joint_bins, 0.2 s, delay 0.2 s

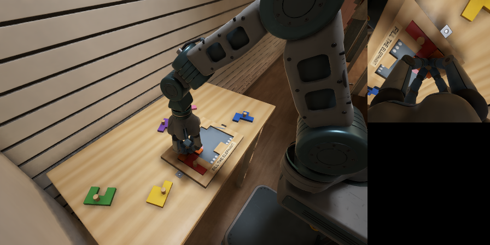R joints -63 48 23 116 4 44 8, 461 218 809, -5 -6 -100, 100 8 -5, 9, tips 0 -13 157, 13 0 157, 0 15 157, -15 0 157. Torso joints 522. Camera 176 522 1302, 52 -53 -67, -73 -68 -3

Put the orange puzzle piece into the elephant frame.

128 127 130 127 128 126 129 0 128 128 128 128 128 128 128 128 128 128 128 128 128
